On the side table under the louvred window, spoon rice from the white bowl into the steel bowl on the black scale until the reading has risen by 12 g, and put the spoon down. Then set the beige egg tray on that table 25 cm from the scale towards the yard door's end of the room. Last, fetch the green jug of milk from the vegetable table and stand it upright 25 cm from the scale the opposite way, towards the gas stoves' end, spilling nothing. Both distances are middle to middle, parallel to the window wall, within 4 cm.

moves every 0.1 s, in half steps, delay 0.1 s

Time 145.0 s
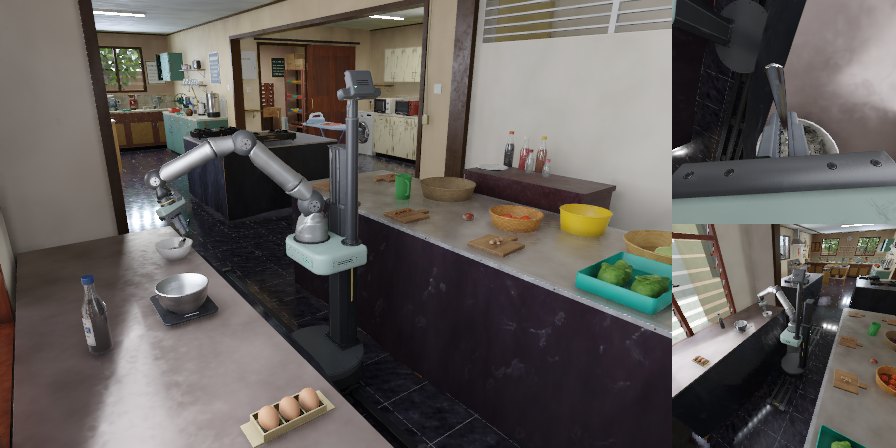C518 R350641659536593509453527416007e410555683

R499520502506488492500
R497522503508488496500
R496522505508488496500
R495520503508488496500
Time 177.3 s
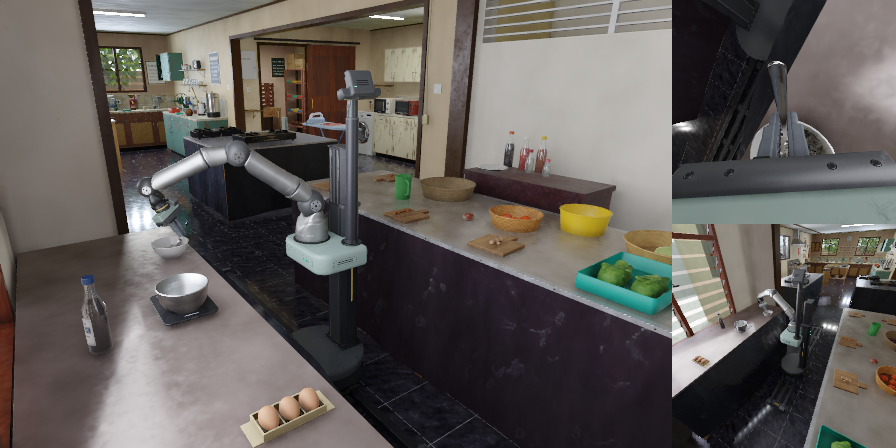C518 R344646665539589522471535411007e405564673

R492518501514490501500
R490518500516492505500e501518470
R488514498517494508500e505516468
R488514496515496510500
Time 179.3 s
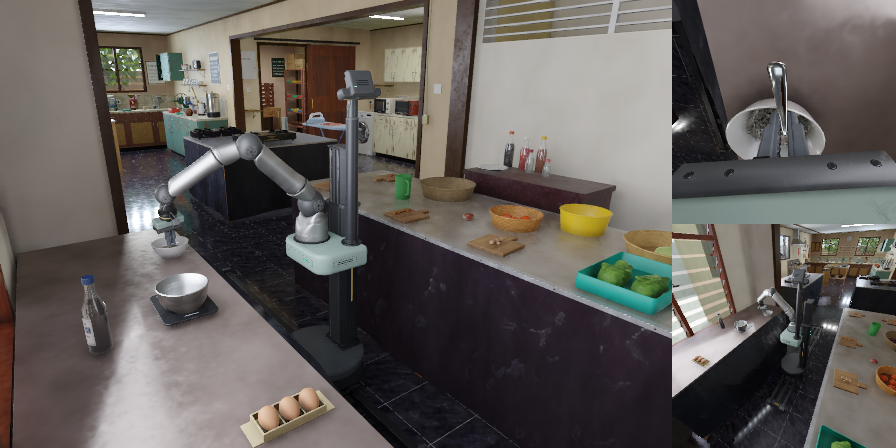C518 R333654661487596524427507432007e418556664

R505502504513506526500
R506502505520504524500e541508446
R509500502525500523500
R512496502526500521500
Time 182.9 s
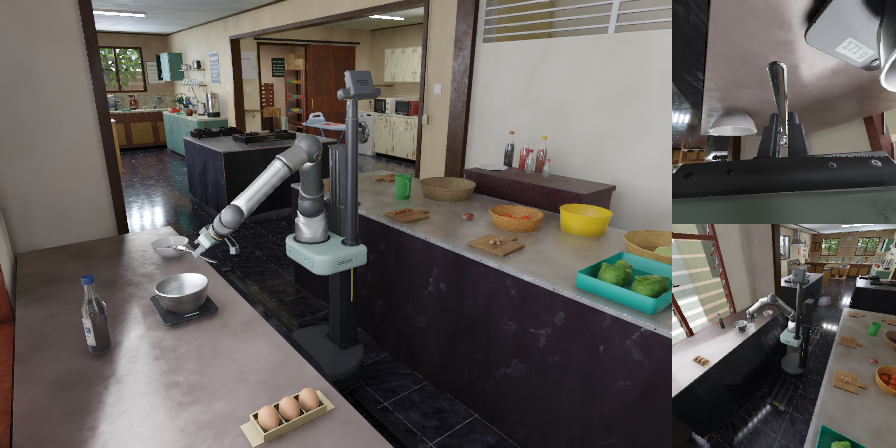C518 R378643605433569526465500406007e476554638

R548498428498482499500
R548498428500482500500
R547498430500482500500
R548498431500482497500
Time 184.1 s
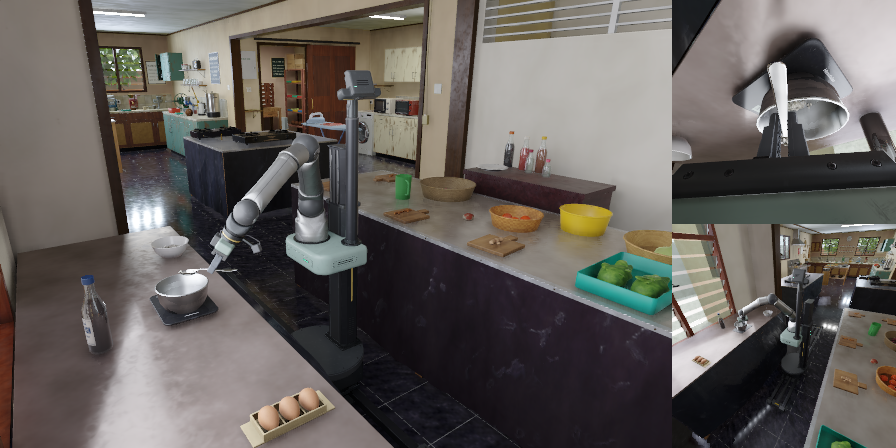C518 R401641567448586502497501400007e474554638

R496492479496496466500
R493492484495498468500
R490490487492502468500
R489490488491504467500
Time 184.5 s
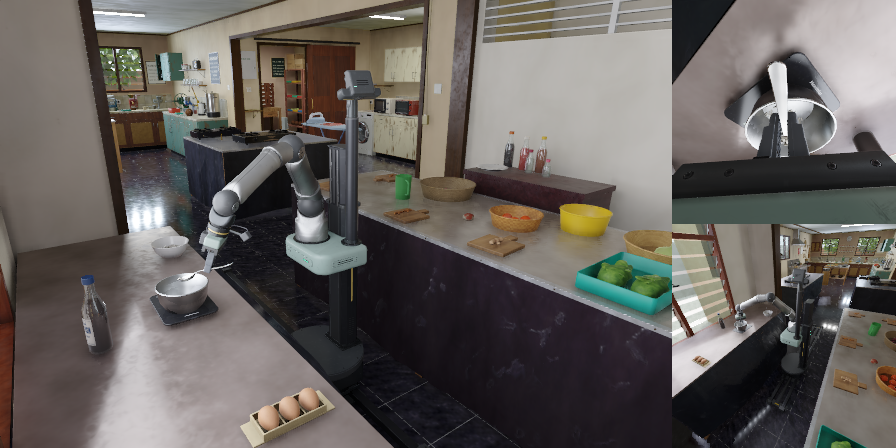C518 R400639562471596498499498400007e461554639

R484490495490506468500
R483492496487508469500
R483492496485510470500
R483492499486514473500
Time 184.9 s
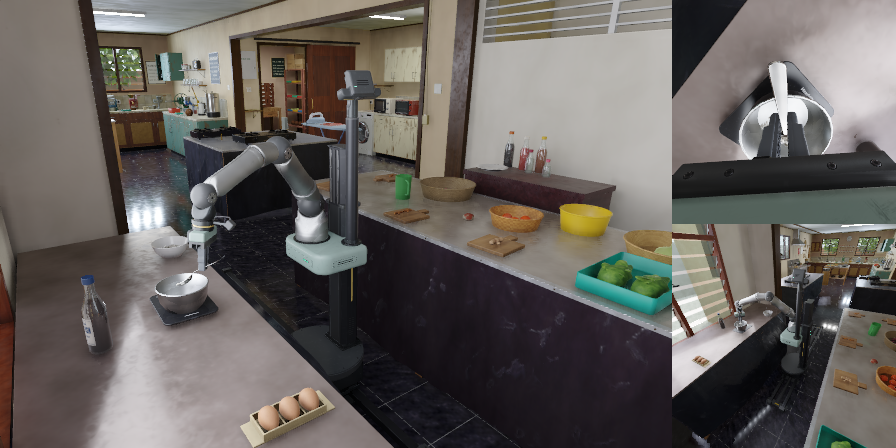C518 R397637561495599490492489401007e449556641

R484492497486516476500
R484492497486518476500
R484494497483520476500
R486494499484522479500
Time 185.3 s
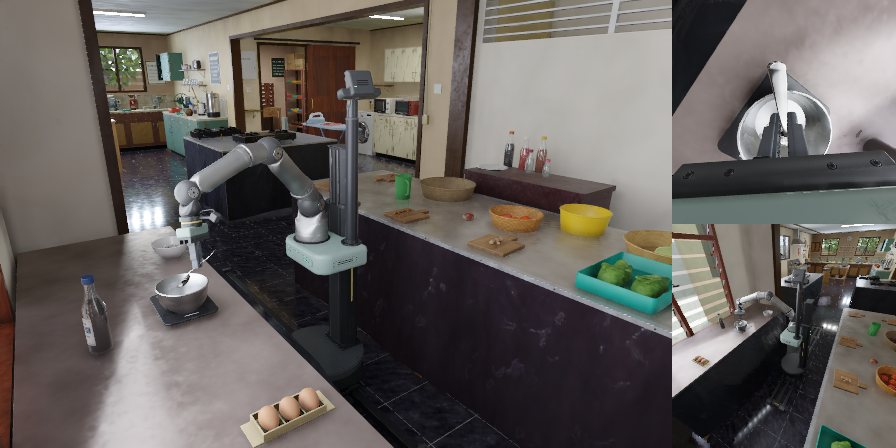C518 R393635560511597478477481404007e440557644

R486492499484522479500
R486492499484522479500e483498515
R484494500485524480500e486498514
R486494499487526482500e482496516
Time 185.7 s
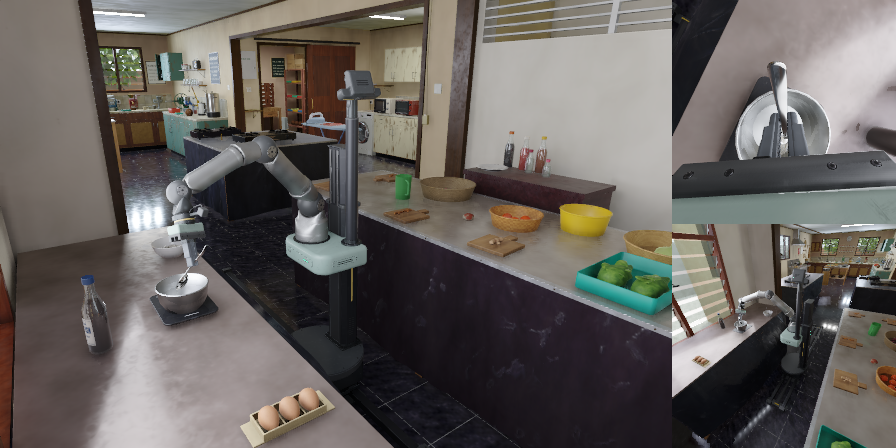C518 R390633560521591463458475413007e435556648

R484494497487526482500e483494517
R487496497488526483500
R487496497489526481500
R486494499489528481500
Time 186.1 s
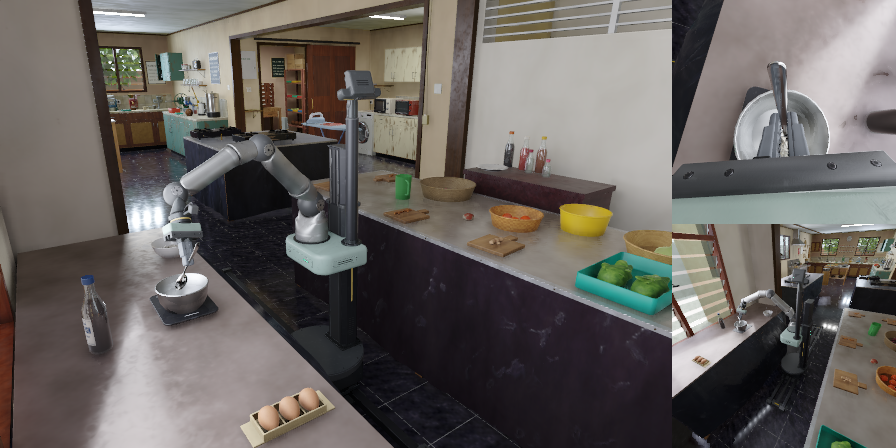C518 R387632560525583450438474426007e431555651

R484496500490526484500
R487496500491524485500
R489498501494520488500
R492498501495516491500
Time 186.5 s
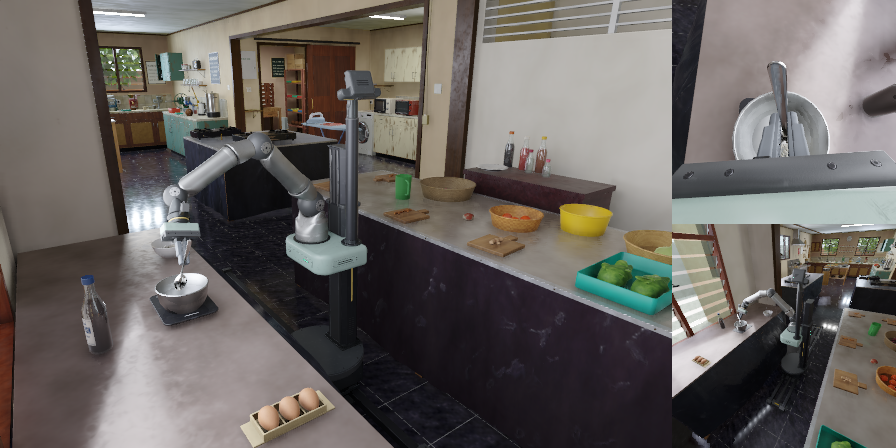C518 R383631560524576440422479442007e429554655

R494498501495512493500
R497500500498508496500
hold
R500500500
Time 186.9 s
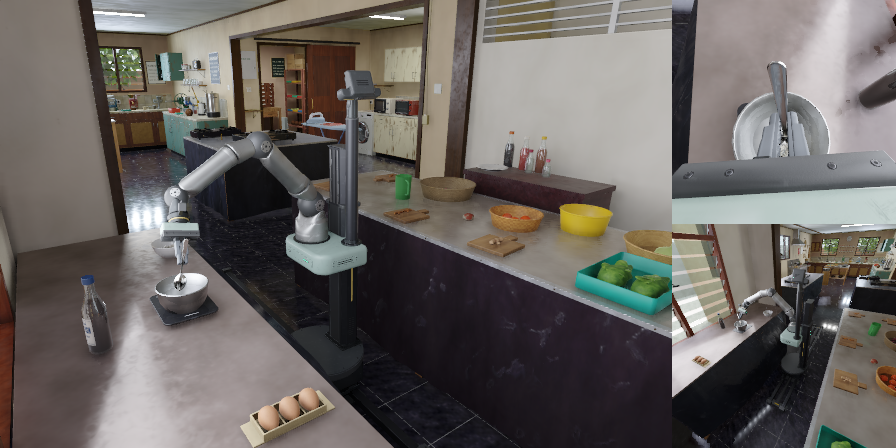C518 R383631560522574436416481449007e429553656

hold
hold
R504496498502494504500
R508492499504490508500
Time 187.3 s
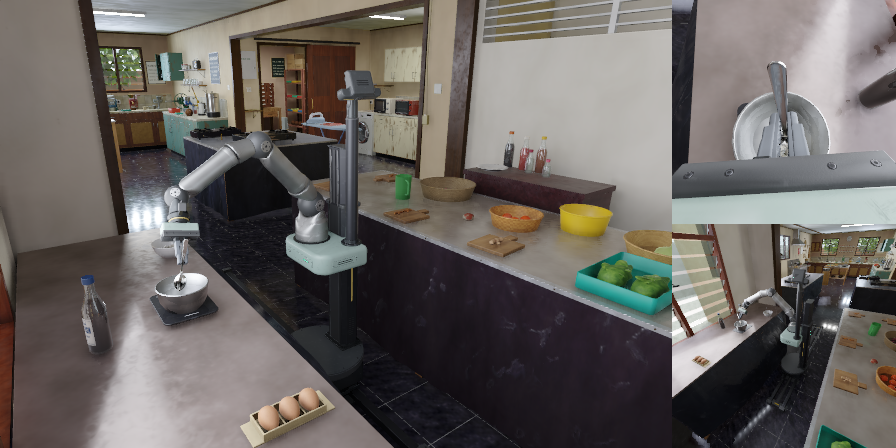C518 R382631560522574437417481448007e429553656

R517488498507482516500
R524482499512472523500
R530478498516466528500
R530478501518462532500
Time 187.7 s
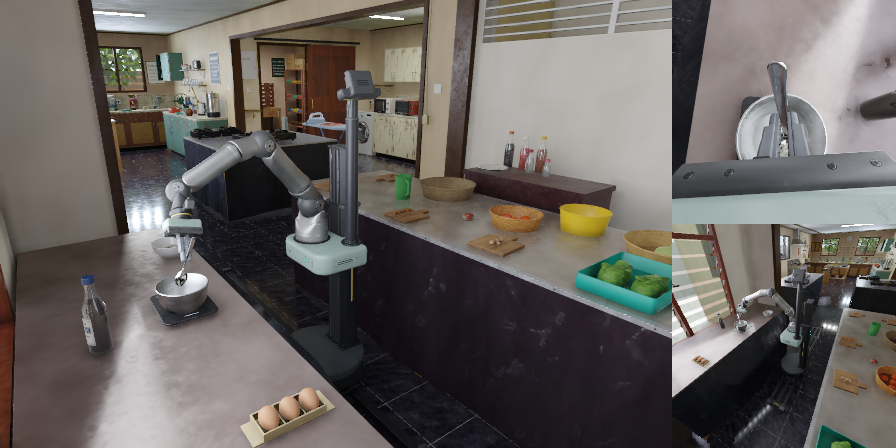C518 R387628559521581446430474433007e432552655

R528480510518462532500
R522482518519466534500
R512486533522474530500
R499494548523482529500
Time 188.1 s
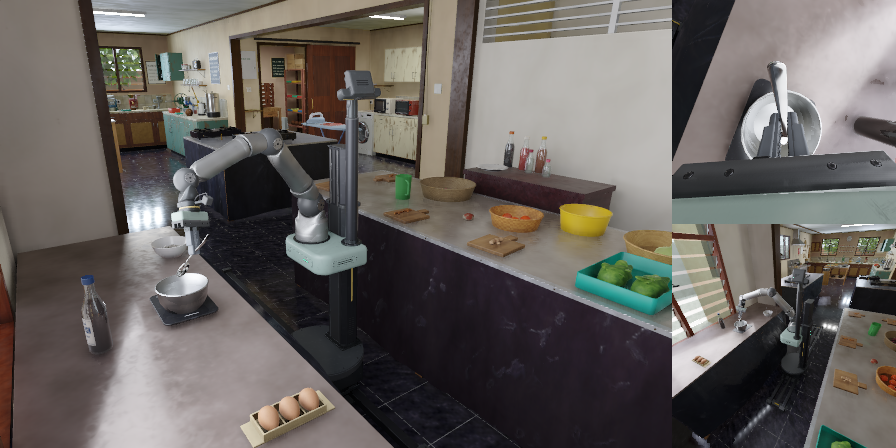C518 R392624562512592464458471414007e439550653

R486502568524490527500e540478511
R480506579525496526500e537478515
R473510584527500524500e530478517
R465512585525502523500e526482516
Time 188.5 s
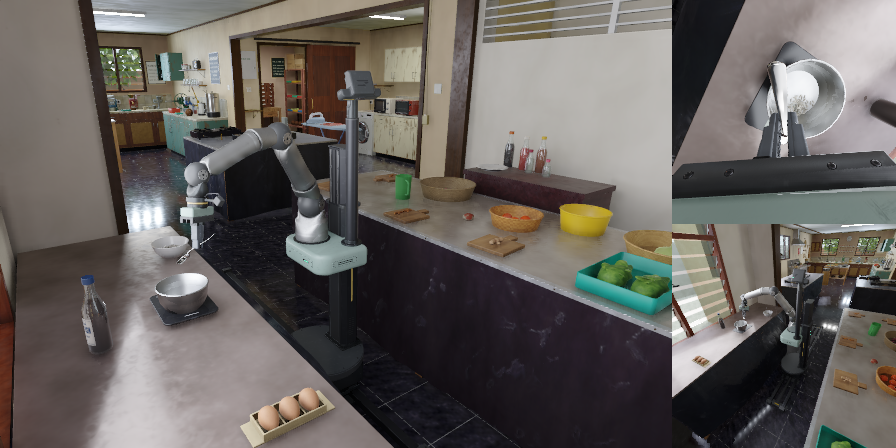C518 R389624577495598482469481407007e448545655

R456512580521502522500
R443514574518504519500
R426516566516506515500
R414516559513508513500
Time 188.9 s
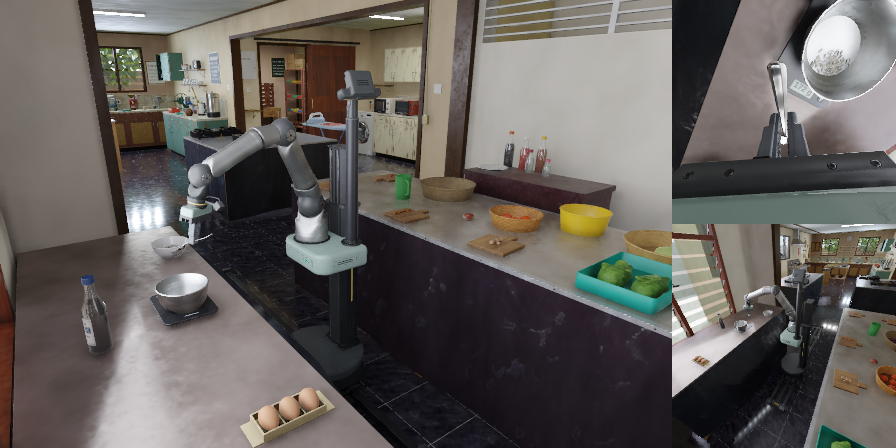C518 R378627595479598498469491405007e451542658

R406516555508508512500
R404514556508508512500
R405514554508508512500e467522484
R405516554508508512500e465524482
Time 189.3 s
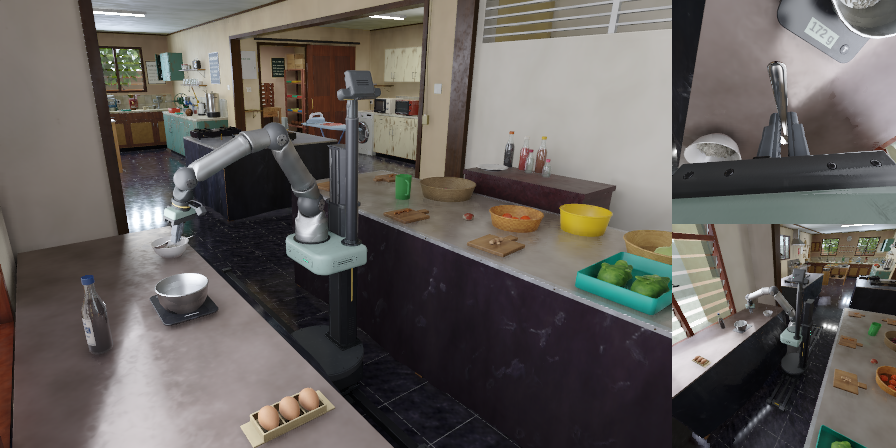C518 R358631608471596507464495407007e444546657

R402516555507508513500e460526486
R402516555507508513500e456530488
R404516556507508511500e453534488
R402516555507508511500
